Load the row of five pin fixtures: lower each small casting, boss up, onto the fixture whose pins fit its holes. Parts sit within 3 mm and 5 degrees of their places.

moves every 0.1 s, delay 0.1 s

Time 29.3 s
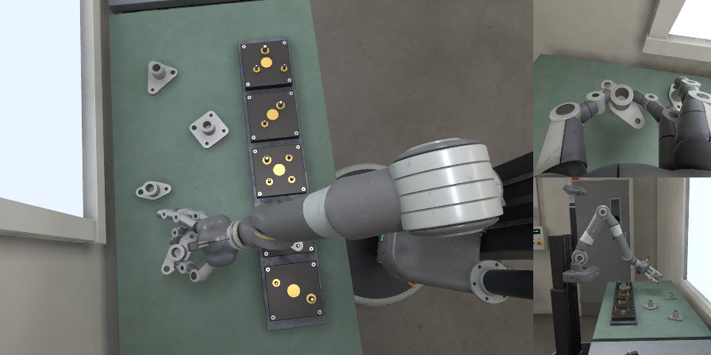C578 R450736258421559481476499597030t500471675i530595677m500525678r470595677e550607273

R525498494499481499500e506496519
R524498493499480499500e505497516
R524499493500480499500
R524499494500480500500
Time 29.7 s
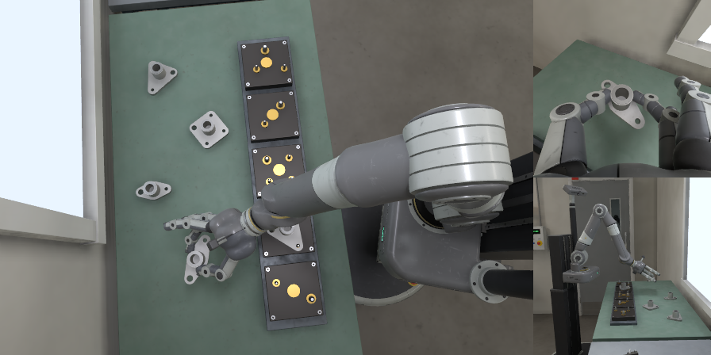C578 R461735254430559459449499586030t500471675i530595677m500525678r470595677e552605282

R524499493499480500500
R524500493499480499500
R524501493500481499500
R524500493500481499500
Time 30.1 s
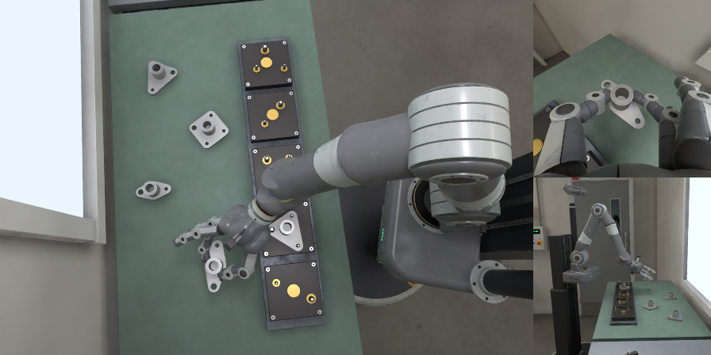C578 R472734251445559441426499568030t500471675i530595677m500525678r470595677e553605287

R524500493499480499500
R523500493499480499500
R522500493500481499500
R523500492500480500500
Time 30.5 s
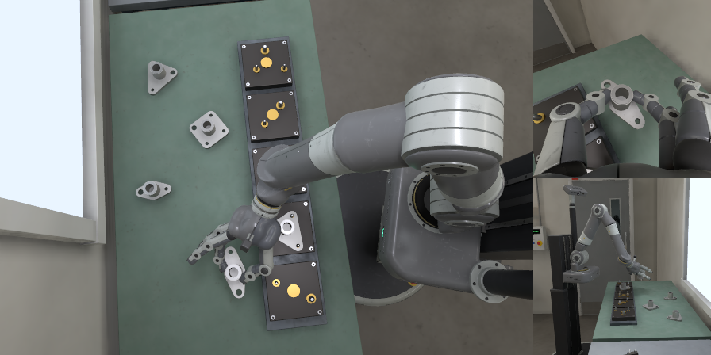C578 R483734247464559428410499544030t500471675i530595677m500525678r470595677e552606290

R524501492500480500500
R523501493500481499500
R523500492500481499500
R523501491500480500500
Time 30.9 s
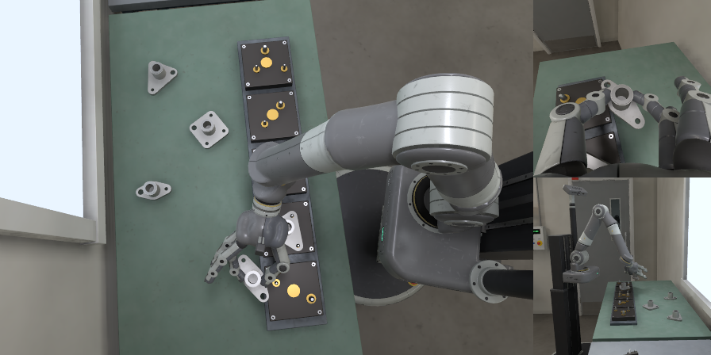C578 R493735244486559421401499517030t500471675i530595677m500525678r470595677e550607290

R522502491500480500500
R522502492500481499500
R523501492500481499500
R523502492499482500500
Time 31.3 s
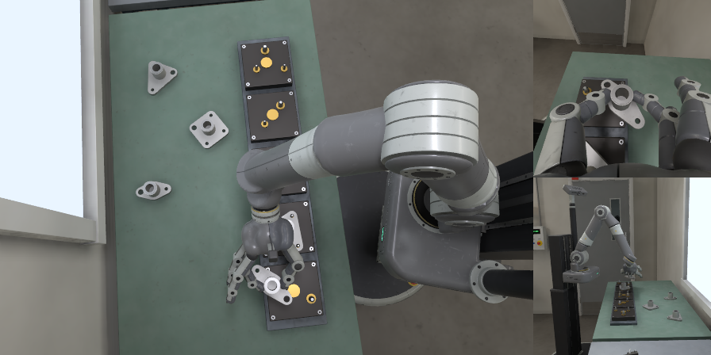C578 R504735240510559420401499487030t500471675i530595677m500525678r470595677e546609289

R520503492499483500500
R517504494500486500500e492505490
R513505495501489499500e493505491
R509506496500492499500e493505495
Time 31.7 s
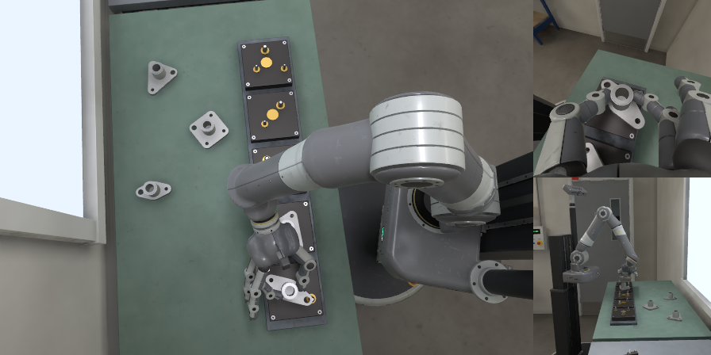C578 R513737237529559425407499463030t500471675i530595677m500525678r470595677e543611286

R505506498500496500500
R502506500
R501504500
R500502500500500500500
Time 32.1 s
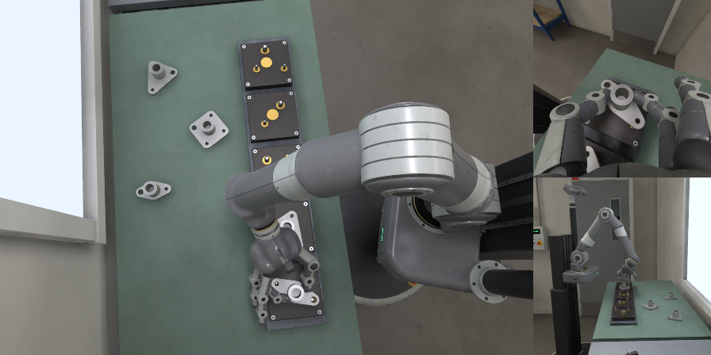C578 R516739236535559427410500456030t500471675i530595677m500525678r470595677e540613284

hold
hold
hold
R500501500
R500503500500501500500
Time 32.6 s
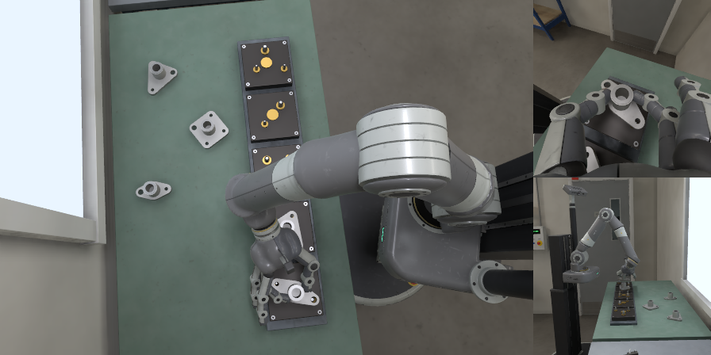C578 R516740235535559427410500456030t500471675i530595677m500525678r470595677e540613284

R499505500501502500500
R499505500
R500505500
R500505500
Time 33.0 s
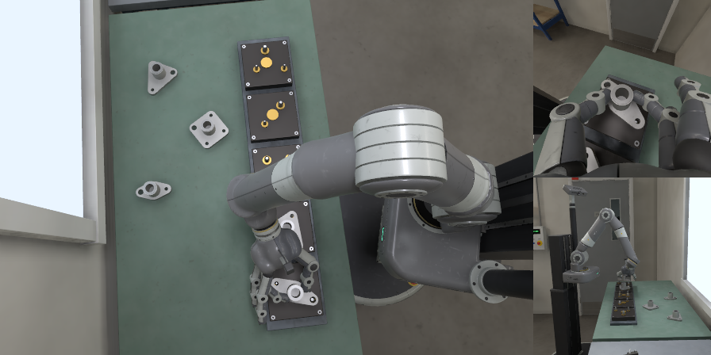C578 R516742235534560427409500458030t500471675i530595677m500525678r470595677e539614284

R500505500
R500505500
R500505500
R500505500
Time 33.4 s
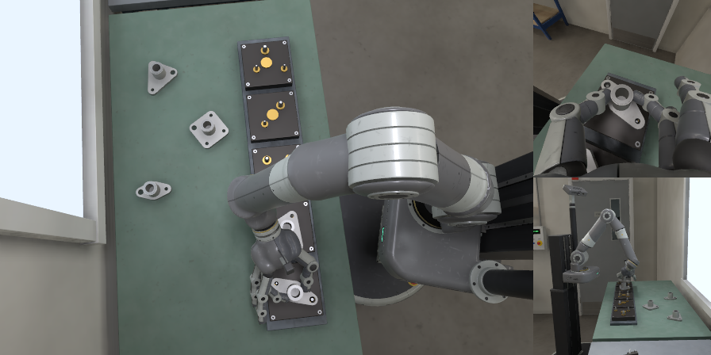C578 R516745235534560427409500458030t500471675i530595677m500525678r470595677e537615284

R500505500
R500505500
R500505500
R500505501
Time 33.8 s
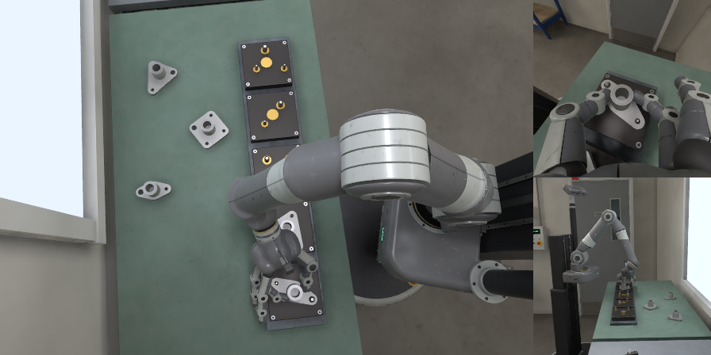C578 R516747235534560427409500458030t500471675i530595677m500525678r470595677e535617284

R500504501
hold
hold
Rt500511497m500484495
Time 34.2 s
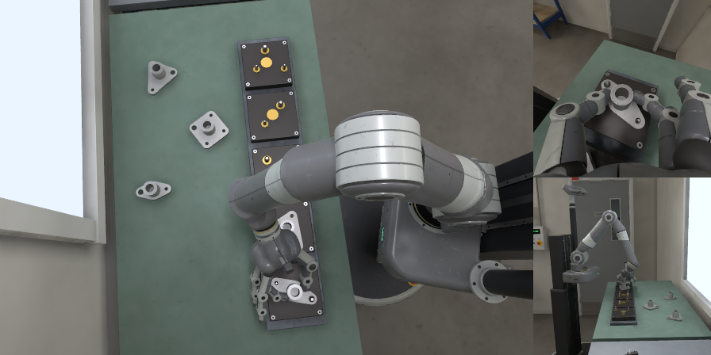C578 R516749235534560427409500458031t500471675i530595677m500526678r470595677e534618284

R500500500t500499500m500499500
Rt500498500m500501500
Rt500497500m500502500
Rt500497500m500503500
Rt500492500i500509496m500509500r500508496
Rt500484500i500517491m500517500r500517491
Rt500479500i500517490m500522500r500517490
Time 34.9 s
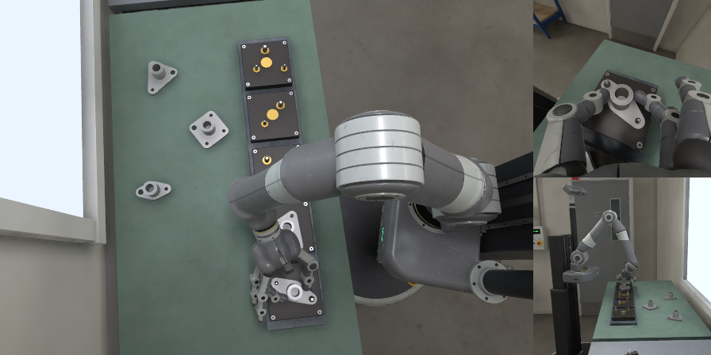C578 R516749235534560427409500458044t500465676i530599675m500532678r470598675e534618284

Ri500515490r500516490
R500499500i500512491r500512491
R500496500i500512491r500512491
R499491501500501500500i500509493r500508493
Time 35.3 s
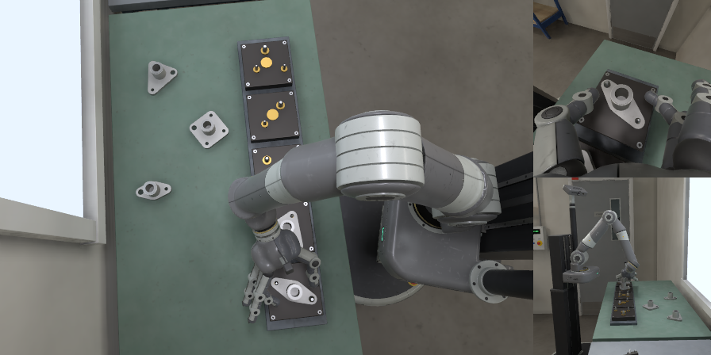C578 R516748235534560427409500458080t500447676i530617663m500551678r470618663e534618284

R498485505
R495480511500502500500r500503497
R489481522500504500500i500501499r500504496
R484485533500505500500
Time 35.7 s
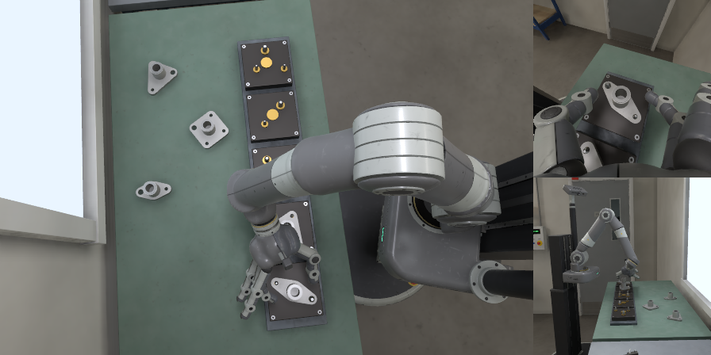C578 R514741239532560427408500460082t500446676i530623658m500551678r470621660e539614285

R480490541499506500500
R477493546499507500500r500505496
R477496547500508499500
R477497547500508500500r500503497
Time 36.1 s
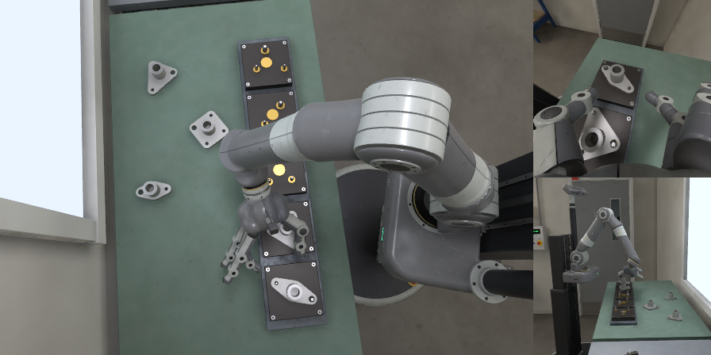C578 R505737257524560423405500470082t500446676i530623658m500552678r470623658e540613292

R476498547500507500500
R476498547500507500500
R476499547500508500500
R477500547500508500500
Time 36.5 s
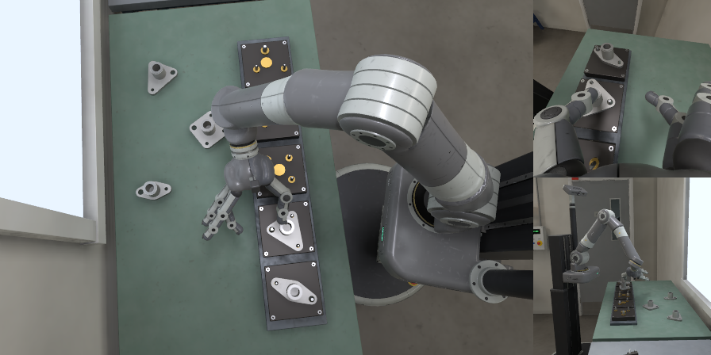C578 R494736278515560421402500481082t500446676i530623658m500552678r470625656e537617301

R477500547500508500500
R477500547501508500500
R477501547501508500500
R477501546500508500500
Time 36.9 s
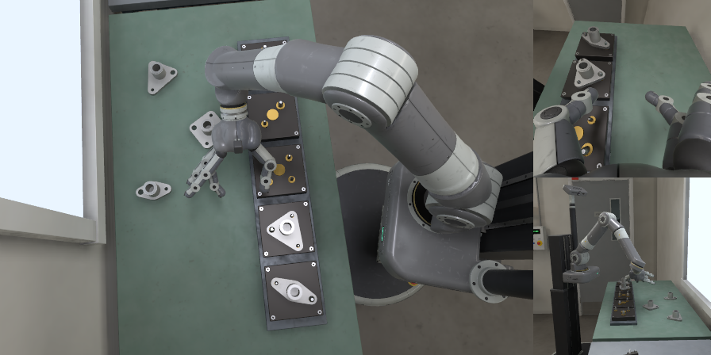C578 R484736299506560420400500493082t500446676i530623658m500552678r470625656e534622311

R477502546500508500500
R476502547500508501500
R476503547500508501500
R477505546500508500500
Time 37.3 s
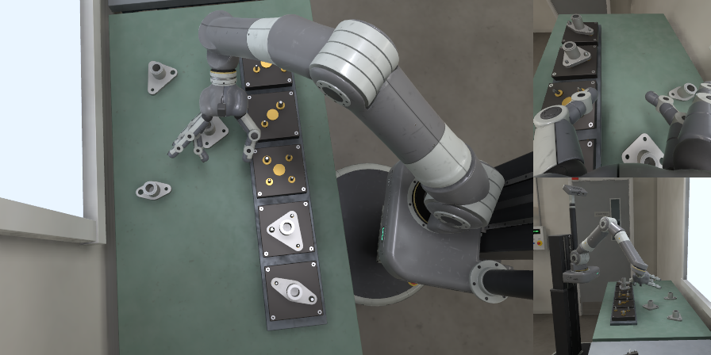C578 R473737320496560420400500505082t500446676i530623658m500552678r470625656e531630321

R477507546500508500500
R478509544500508501500
R482513537500507501500
R486517528500505500500
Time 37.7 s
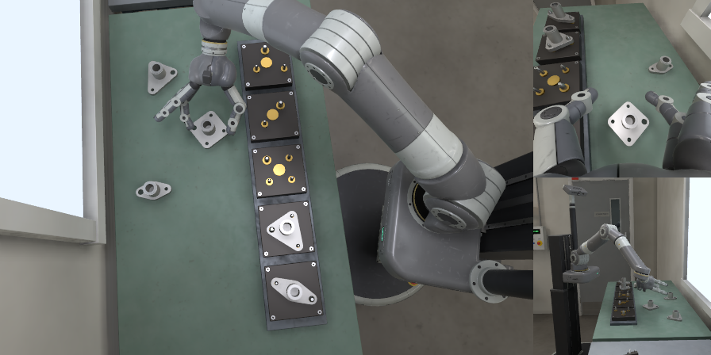C578 R464740340488560421401500516082t500446676i530623658m500552678r470625656e529642333

R491519516501503500500
R495518506501502501500
R499512501
R500508500
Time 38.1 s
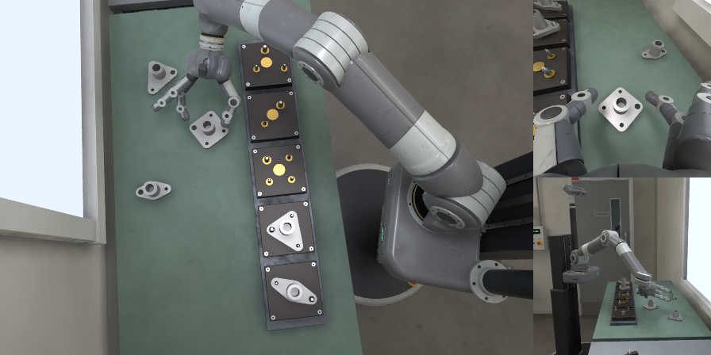C578 R460748346485560422402500519082t500446676i530623658m500552678r470625656e527652339

hold
R500502499
hold
R500500500
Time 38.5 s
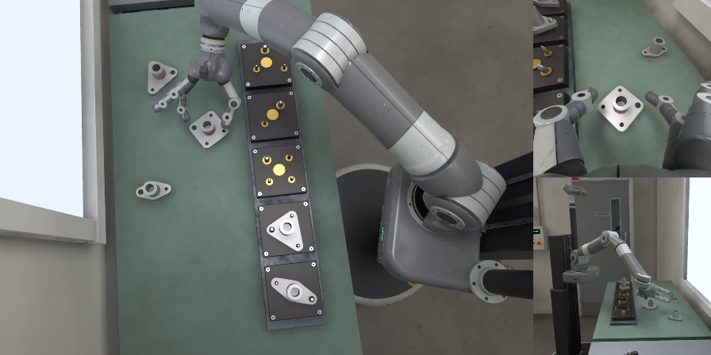C578 R460750346484560422402500520082t500446676i530623658m500552678r470625656e526653339

hold
hold
R500506500t500505500m500495500
R500513500t500512500m500488500
R500518500t500512500m500488500
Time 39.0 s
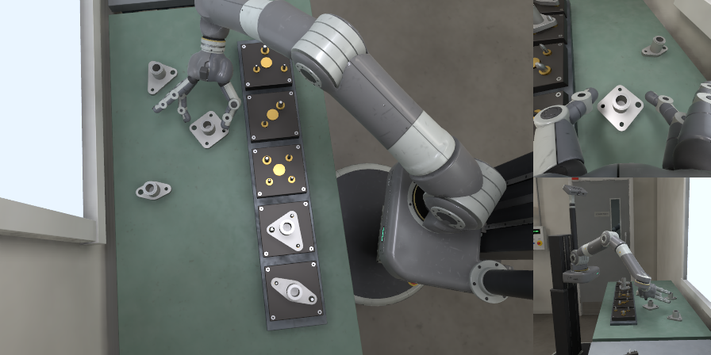C578 R460751346484560422402500520079t500448676i530623658m500550678r470625656e526654339

R500519499t500512500m500488500
R501516499t500512500m500488500
R500512500t500512500m500488500
R500507500t500512500m500488500
